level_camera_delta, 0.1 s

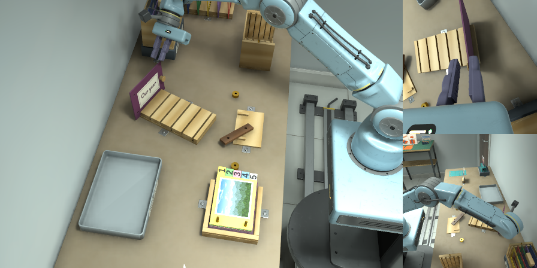R -101 914 1007, -32 67 -67, -86 10 51, 15. Camera 1859, 2 78 62, 100 -3 0

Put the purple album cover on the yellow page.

R501511499
